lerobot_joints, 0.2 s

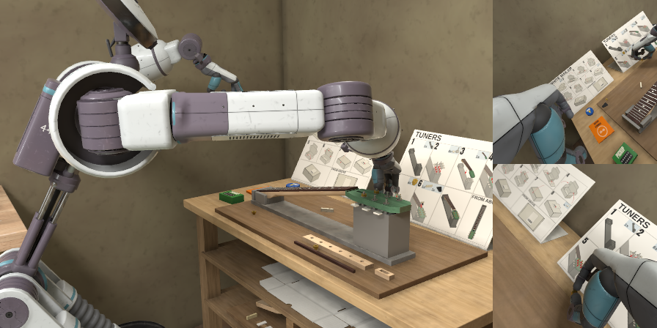R joints 120 23 -109 76 73 -40 37, 909 12 74, 0 -1 -100, 88 47 0, 0, tips 24 42 133, 27 70 136, 9 54 82. L joints 116 97 -68 121 85 -73 26, 562 518 351, 0 0 -100, -100 0 0, 42, tips 22 -16 147, 21 -101 148, 9 -55 93. Torso joints 426. Base. Camera -19 -1274 566, 33 92 -23, 94 -35 -4
{"right_j1.pos": 119.5, "right_j2.pos": 23.4, "right_j3.pos": -108.8, "right_j4.pos": 76.4, "right_j5.pos": 73.3, "right_j6.pos": -40.4, "right_j7.pos": 36.5, "right_grip.pos": 0, "right_thumb_x.pos": 24.3, "right_thumb_y.pos": 42.1, "right_thumb_z.pos": 133.1, "right_index_x.pos": 27.5, "right_index_y.pos": 69.6, "right_index_z.pos": 135.6, "right_middle_x.pos": 8.8, "right_middle_y.pos": 54.3, "right_middle_z.pos": 81.6, "left_j1.pos": 115.6, "left_j2.pos": 97.0, "left_j3.pos": -67.9, "left_j4.pos": 121.2, "left_j5.pos": 84.8, "left_j6.pos": -72.6, "left_j7.pos": 26.0, "left_grip.pos": 35, "left_thumb_x.pos": 21.8, "left_thumb_y.pos": -15.6, "left_thumb_z.pos": 146.8, "left_index_x.pos": 21.5, "left_index_y.pos": -100.6, "left_index_z.pos": 148.4, "left_middle_x.pos": 8.9, "left_middle_y.pos": -54.6, "left_middle_z.pos": 92.8, "t1.pos": 426.0, "forward.pos": 0.0, "left.pos": 0.0, "turn_left.pos": 0.0}

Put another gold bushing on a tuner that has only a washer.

{"right_j1.pos": 121.8, "right_j2.pos": 28.8, "right_j3.pos": -107.6, "right_j4.pos": 81.4, "right_j5.pos": 79.4, "right_j6.pos": -40.7, "right_j7.pos": 26.5, "right_grip.pos": 0, "right_thumb_x.pos": 24.9, "right_thumb_y.pos": 46.0, "right_thumb_z.pos": 131.3, "right_index_x.pos": 28.1, "right_index_y.pos": 65.7, "right_index_z.pos": 133.6, "right_middle_x.pos": 8.8, "right_middle_y.pos": 53.9, "right_middle_z.pos": 82.2, "left_j1.pos": 115.6, "left_j2.pos": 96.9, "left_j3.pos": -67.9, "left_j4.pos": 121.3, "left_j5.pos": 84.6, "left_j6.pos": -72.7, "left_j7.pos": 26.2, "left_grip.pos": 35, "left_thumb_x.pos": 20.9, "left_thumb_y.pos": -16.4, "left_thumb_z.pos": 146.6, "left_index_x.pos": 21.4, "left_index_y.pos": -100.5, "left_index_z.pos": 148.4, "left_middle_x.pos": 8.9, "left_middle_y.pos": -54.6, "left_middle_z.pos": 92.3, "t1.pos": 426.3, "forward.pos": 0.0, "left.pos": 0.0, "turn_left.pos": 0.0}
